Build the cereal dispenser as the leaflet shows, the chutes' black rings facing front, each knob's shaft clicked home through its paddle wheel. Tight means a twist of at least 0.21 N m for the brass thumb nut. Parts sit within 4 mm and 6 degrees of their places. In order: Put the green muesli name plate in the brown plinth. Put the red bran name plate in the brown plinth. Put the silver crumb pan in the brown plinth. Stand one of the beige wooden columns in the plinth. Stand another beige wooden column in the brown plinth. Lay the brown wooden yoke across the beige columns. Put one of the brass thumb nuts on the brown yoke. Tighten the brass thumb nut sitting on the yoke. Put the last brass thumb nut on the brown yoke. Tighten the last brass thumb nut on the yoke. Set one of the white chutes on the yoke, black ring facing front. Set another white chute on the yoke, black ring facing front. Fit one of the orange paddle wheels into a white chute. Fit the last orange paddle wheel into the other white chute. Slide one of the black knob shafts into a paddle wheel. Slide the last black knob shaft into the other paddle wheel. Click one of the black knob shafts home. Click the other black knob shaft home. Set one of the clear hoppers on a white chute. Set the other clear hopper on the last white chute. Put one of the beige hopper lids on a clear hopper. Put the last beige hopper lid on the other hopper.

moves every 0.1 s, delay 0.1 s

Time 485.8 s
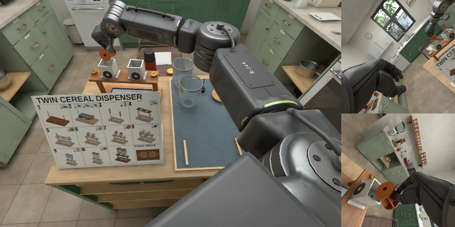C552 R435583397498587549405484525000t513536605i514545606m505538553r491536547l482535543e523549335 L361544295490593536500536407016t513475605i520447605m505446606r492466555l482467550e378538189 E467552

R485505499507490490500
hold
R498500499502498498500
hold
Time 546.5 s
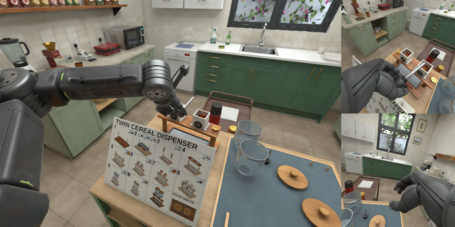C536 R629550308479583552570476567026t513520604i520559606m505559606r491533556l482532550e625564208 L505577357558581509557467425027t514482604i519441605m504444605r491464547l482465543e419536319 E525536

L476531542491489514500e528473503
L481544540493491512500t501468487m500514494e530486508
L483553535494492510500e529501512
L485559530495493509500e528514515
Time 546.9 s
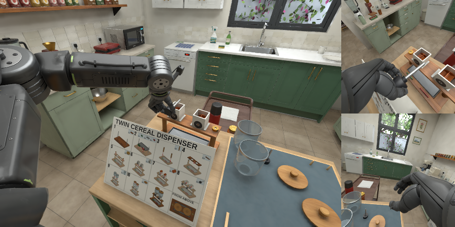C536 R629550308479583552570476567026t513520604i520559606m505559606r491533556l482532550e625563207 L497588370544589506570469436027t514482604i519441605m504444605r491464547l482465543e427530320 E525536

L486563527496494508500e525526517
L487565526496495507500
L489561523497495506500
L492544516
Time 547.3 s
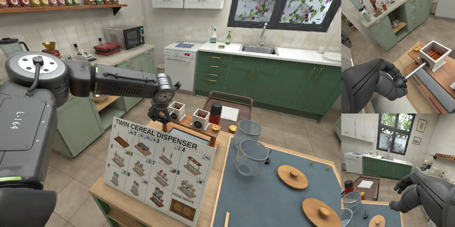C536 R629550308479583552570476567026t513520604i520559606m505559606r491533556l482532550e625563207 L493607379536593504577472442027t514482604i519441605m504444605r491464547l482465543e435538325 E525536

Lt501468488
L497510501500499501500
hold
hold
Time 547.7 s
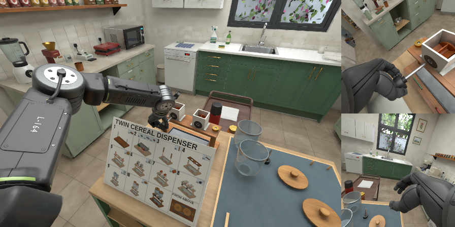C536 R629550308479583552570476567026t513520604i520559606m505559606r491533556l482532550e625563207 L491616382534594503579474444027t513482604i519441605m504444605r491464547l482465543e437541326 E525536

hold
hold
hold
L500499500
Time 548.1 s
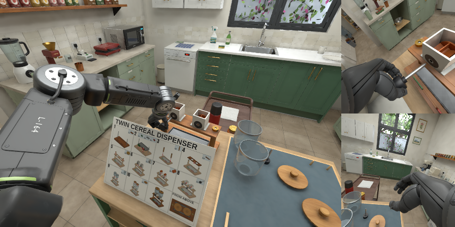C536 R629550308479583552570476567026t513520604i520559606m505559606r491533556l482532550e625563207 L491616382533594503579474445027t513482604i519441605m504444605r491464547l482465543e437542326 E525536

L502499502501501499500
L503500504
L504500505502501499500
L504500505
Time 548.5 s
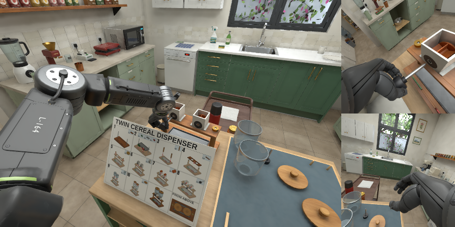C536 R629550308479583552570476567026t513520604i520559606m505559606r491533556l482532550e625563207 L492616383534594504579474444027t513482604i519441605m504444605r491464547l482465543e438542326 E525536

L504499505
L504499505
L504499505
L503499505
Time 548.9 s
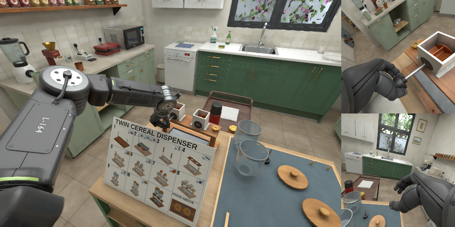C536 R629550308479583552570476567026t513520604i520559606m505559606r491533556l482532550e625563207 L494616385534594505578474443027t513482604i519441605m504444605r491464547l482465543e440543327 E525536

L503499506
L503500506t501468488
hold
hold
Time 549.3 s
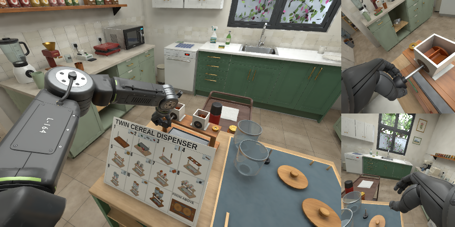C536 R629550308479583552570476567026t513520604i520559606m505559606r491533556l482532550e625563207 L495617387534594505578474443027t512482604i519441605m504444605r491464547l482465543e442544327 E525536

hold
hold
L503499506
L507499513
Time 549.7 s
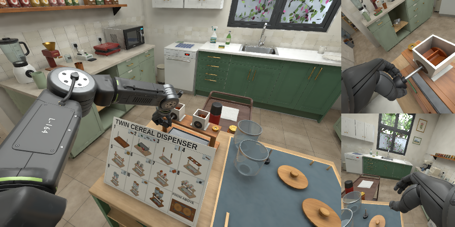C536 R629550308479583552570476567026t513520604i520559606m505559606r491533556l482532550e625563207 L495617388534594505578474443027t512482604i519441605m504444605r491464547l482465543e443544327 E525536

L511499519
L512499519500501500500
L508498514
L504499507
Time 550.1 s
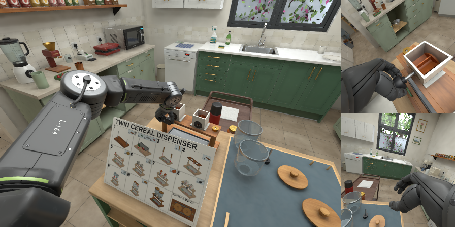C536 R629550308479583552570476567026t513520604i520559606m505559606r491533556l482532550e625563207 L499617394534594504578474443027t511482604i519441605m504443605r491464547l482465543e449546328 E525536

hold
hold
hold
hold
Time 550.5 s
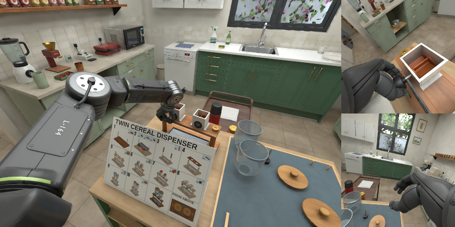C536 R629550308479583552570476567026t513520604i520559606m505559606r491533556l482532550e625563207 L500616395534594504578474443027t511482604i519441605m504443605r491464547l482465543e450547329 E525536

hold
L500499501
L501499503
L502499504
L503500505e512502500
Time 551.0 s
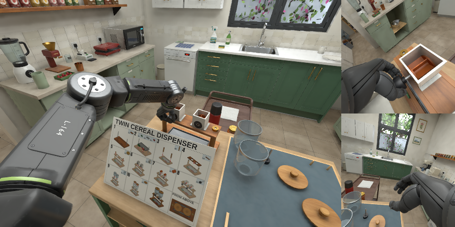C536 R629550308479583552570476567026t513520604i520559606m505559606r491533556l482532550e625563207 L500616396534594504578474443027t511482604i519441605m504443605r491464547l482465543e451547329 E525536

L503500505
L504499505501499500500
L503499505
hold
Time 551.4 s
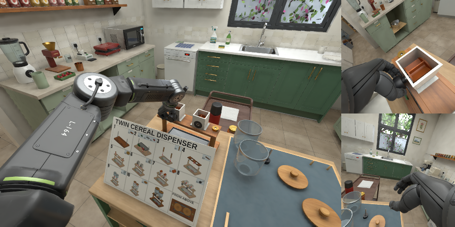C536 R629550308479583552570476567026t513520604i520559606m505559606r491533556l482532550e625563207 L501616398534594505578475443027t511482604i519441605m504443605r491464547l482465543e454548329 E525536

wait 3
Lt503474492i499514496m500512496
Lt501490498i500506499m500505499
Lt500501500i500499500m500499500
hold
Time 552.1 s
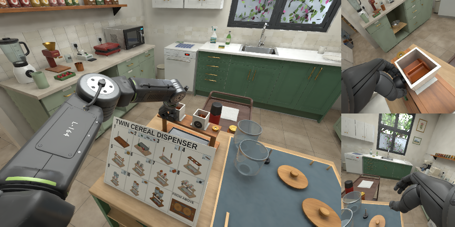C536 R629550308479583552570476567026t513520604i520559606m505559606r491533556l482532550e625563207 L502616398534594505578475443028t512483604i519441605m504443605r491464547l482465543e455548329 E525536

Lt500501500i500498500m500498500
Lt500501500i500498500m500498500
Lt500505500i500495500m500495500r500500501l500500501
L498499499t501508500i500490500m500490500r500502503l500501503
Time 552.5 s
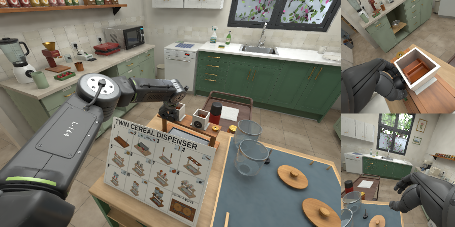C536 R629550308479583552570476567026t513520604i520559606m505559606r491533556l482532550e625563207 L502616398534594505578475443033t511485604i519438605m504441605r491464547l482465543e455548329 E525536

Li500491500m501490500r501503504
Li501495500r500500504l501502504
Lt501501500r500500503l500500503
Lr500500504
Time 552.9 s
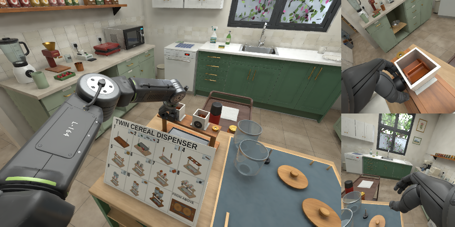C536 R629550308479583552570476567026t513520604i520559606m505559606r491533556l482532550e625563207 L502616398534594505578475443050t512493604i520429605m505430605r492465552l482467547e455548329 E525536

Lr500501503l500500501
Ll500500501
hold
Ll501500501
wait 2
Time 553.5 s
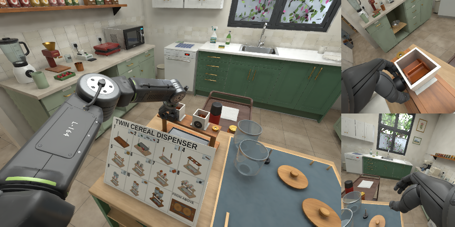C536 R629550308479583552570476567026t513520604i520559606m505559606r491533556l482532550e625563207 L502616398534594505578475443050t513493604i520429605m505430605r492466555l482466549e455548329 E525536

R497518509502501502500 L495488498l500501501
R495538518503503504500 L491477497
R493553526504504505500 L487466496501502500500
R492559528505505506500 L485461494502504501500
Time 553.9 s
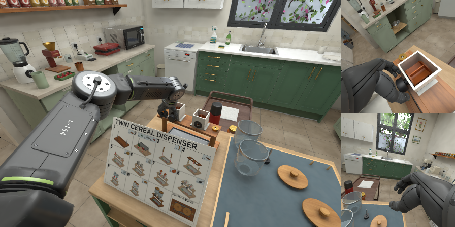C536 R628559313478581554573476564026t513520604i520559606m505559606r491533556l482532550e624567207 L500611398534594506578475443050t513493604i520429605m505430605r492466555l482467550e451545328 E525536

R491561529506505507500 L484457490504508503500
R491562529506506508500 L484454486507512505500e471470490
R492562529507506508500 L484452483508514507500e470468487
R492562529507506508500 L484451482509516508500
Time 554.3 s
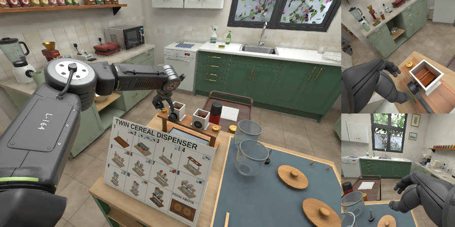C536 R626579323475575561578479558026t513520604i520559606m505559606r491533556l482532550e622576210 L495597395531595508572482433050t513493604i520429605m505430605r492466555l482467550e442536325 E525536

R492562529507506508500 L484451482510516508500
R492562530507507509500 L484452482510516508500
R492562530508508510500e479540523 L484453482510516508500
R492562530508508510500 L485452481510517508500
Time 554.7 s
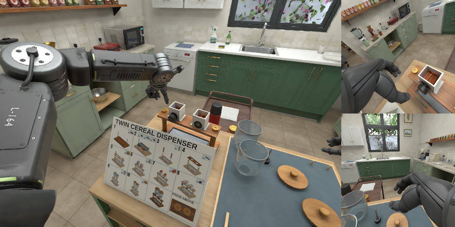C536 R624598333472568568584483551026t513520604i520559606m505559606r491533556l482532550e617589216 L490582390524596514560497420050t513493604i520429605m505430605r492466555l482467550e431528320 E525536

R492563529509509511500 L485452481509517508500e471483481
R492563529509509511500 L485452481509517508500e472485480
R493563529510510512500 L485452481510516508500e473488480
R493563530511511513500 L484452482510516508500e473491480
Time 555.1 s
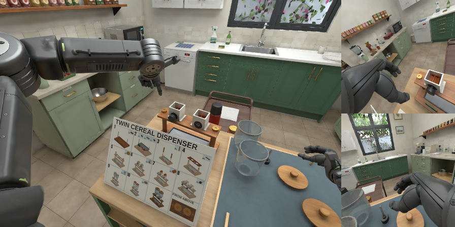C536 R622618343471557577590489542026t513520604i520559606m505559606r491533556l482532550e608602224 L485566384519596521544511411050t513493604i520429605m505430605r492466555l482467550e421523314 E525536

R493563530511512514500 L484452482510516508500e473494480
R492561528511511514500 L485455482509515507500e475496481
R493545519508508511500 L489467486507511505500
R495526510
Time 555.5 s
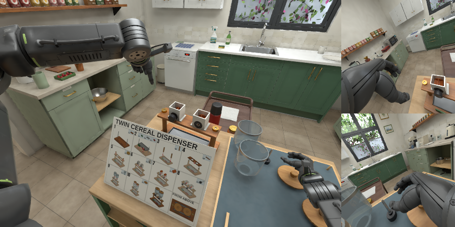C536 R620636353473543586595498531026t513520604i520559606m505559606r491533556l482532550e593613234 L481552379516595528528523407050t513493604i520429605m505430605r492466555l482467550e413521308 E525536

R498511503502503503500
L500497498500501501500
hold
hold
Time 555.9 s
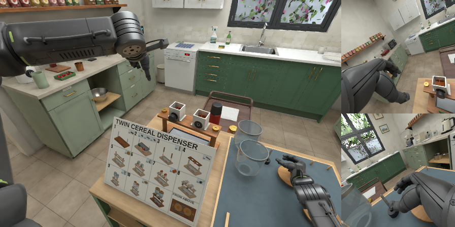C536 R620639354474541588596500529026t513520604i520559606m505559606r491533556l482532550e589615236 L480551379515595529525524406050t513493604i520429605m505430605r492466555l482467550e412521307 E525536

L500499498
hold
L500499498
L501499498
R501498498
L501499498
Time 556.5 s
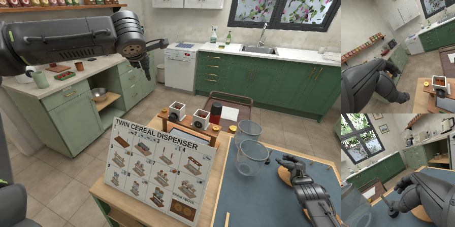C536 R620639354474541588596500529026t513520604i520559606m505559606r491533556l482532550e589615236 L480550379515595528525524406050t513493604i520429605m505430605r492466555l482467550e412521307 E525536

hold
hold
R497504510
R494509520
R491513527
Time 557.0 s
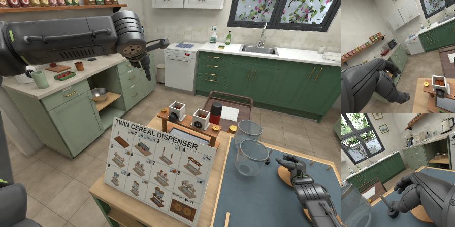C536 R620639355474540588596500529026t513520604i520559606m505559606r491533556l482532550e588614240 L480550379515595528525524406050t513493604i520429605m505430605r492466555l482467550e412521307 E525536

R491513527
R492510523
R493508517
R495504509
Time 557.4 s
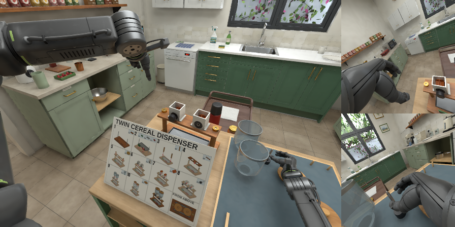C536 R618644364474540588596500529026t513520604i520559606m505559606r491533556l482532550e583611250 L480551379515595528525524406050t513493604i520429605m505430605r492466555l482467550e412521307 E525536

hold
hold
hold
hold
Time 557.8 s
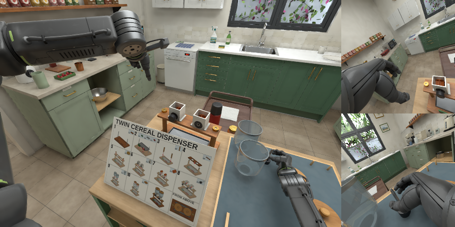C536 R617645366474541588596500529026t513520604i520559606m505559606r491533556l482532550e581610252 L480550379515595528525524406050t513493604i520429605m505430605r492466555l482467550e412521307 E525536

Rt500503500i500496500m500496500
Rt500505500i500494500m500494500
Ri500494500m500494500
Rt500504500i500494500m500494500
Rt500504500i500494500m500494500
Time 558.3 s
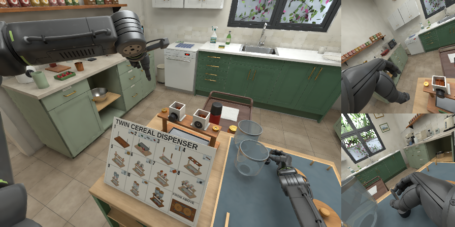C536 R617645366474541588596500529016t513524604i520553606m505553606r491533556l482532550e581610252 L480550379515595528525524406050t513493604i520429605m505430605r492466555l482467550e412521307 E525536

Rt500504500i500494500m500494500
Rt499504500i500493499m500494499
Rt499504500i500493499m500494499
Rt500501500i499498500m500498499
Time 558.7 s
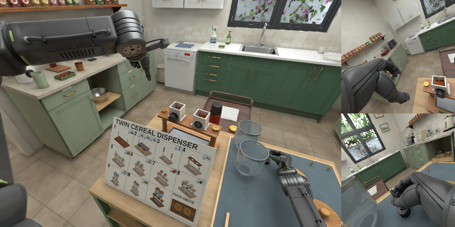C536 R617645366474541588596500529005t513528605i521545605m505546606r491533556l482532550e581610252 L480550379515595528525524406050t513493604i520429605m505430605r492466555l482467550e412521307 E525536

Rt501508497i498498499m499497498r500500499l501500499
Rt502515494i498495497m499494496r500500497l501500498
Rt502517494i498493497m499492496
Rr500500497l501500498
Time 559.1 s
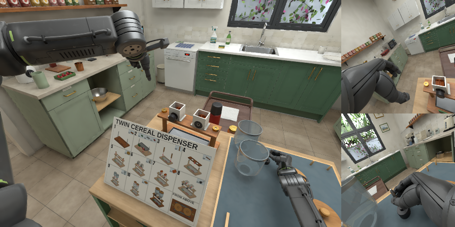C536 R617645366474541588596500529002t513530604i520545605m505545605r492533554l482533549e581610252 L480550379515595528525524406050t513493604i520429605m505430605r492466555l482467550e412521307 E525536

Rl501500498
Ri499492497r500500498l501500498
Rt501515494r500500498l500500498
hold
Ri498493497r500500498l500500498
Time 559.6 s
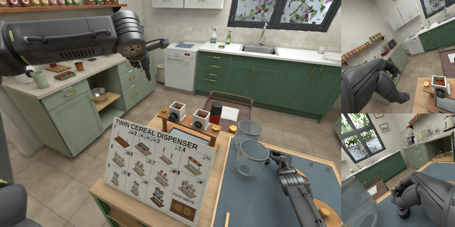C536 R617645366474541588596500529002t513530604i520544605m504545605r492533551l482533546e581610252 L480550379515595528525524406050t513493604i520429605m505430605r492466555l482467550e412521307 E525536

hold
R500497499 L502500497500500499500i500499500m500499500
R500486499r500501499l500501499 L510504494501501494500
R499472499500499500500 L520509490501502488500m500499500
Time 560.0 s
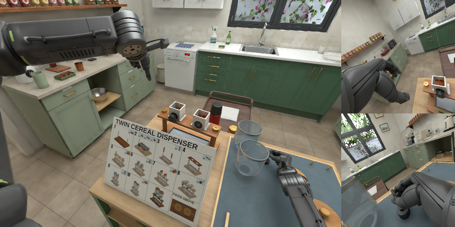C536 R617644366474541588596500528002t513530604i520544605m504545605r492533549l482533544e582610251 L481551378517594528525524406051t513493604i520429605m505429605r492466555l482467550e412522307 E525536

R496456498501496501500 L528513487501502484500
R492444497501492502500 L532514485501502482500
R487437497501489503500t500514495r500501499l500501499e541479485 L535516484501503481500e503507507
R484434497501487503500 L537517483502503481500e505507508
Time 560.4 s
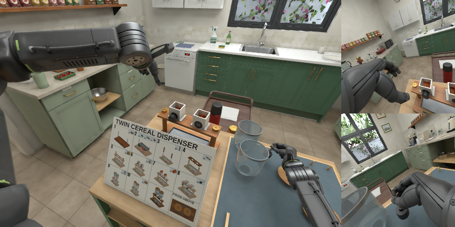C536 R615628366469540586594501534002t513530604i520544605m504545605r492534548l482534544e591608246 L491555374534589529527520406051t513493604i520429605m505429605r492466555l482467550e412524309 E525536

R482433497500486504500 L540519482502503480500e509507510
R482432497500485504500 L542520481501503480500e512507512
R482431497501485504500r499501499l500501500 L544521481501503481500
R482430497501484504500 L545521481501503481500
